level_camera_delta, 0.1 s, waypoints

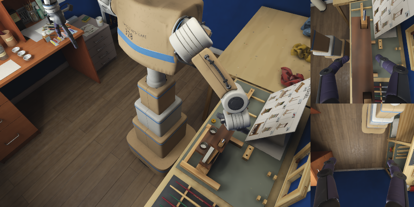R -453 558 840, 0 100 0, 73 0 -68, 126, tips 0 -74 146, 0 74 147. L 262 734 454, 22 86 45, 79 11 -60, 65, tips 0 41 146, 0 -41 146. Base. Camera 1100, -5 79 62, 100 6 0

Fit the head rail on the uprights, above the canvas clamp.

R500500500500500500500 L504468498500499500501t500500500i500500500
